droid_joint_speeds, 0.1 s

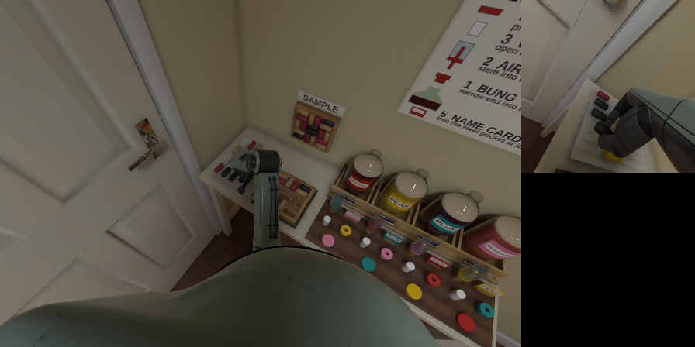R joints -22 10 111 20 -86 -41, 538 268 69, 15 -3 -99, 43 90 3, 6, tips 20 38 148, 21 75 150, 8 53 81, -13 49 73. Torso joints 552. Base. Head 21 55. Camera 97 26 802, 54 21 -82, 36 -93 0

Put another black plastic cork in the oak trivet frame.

[-0.16, -0.19, 0.32, -0.78, -0.04, 1.13, 1.00, 0.000, 0.000, 0.000, 0.000, 0.000, 0.000, 0.001, 0.001, -0.023, 0.000, 0.002, -0.015, 0.000, 0.000, 0.000, 0.00, 0.00, 0.00]
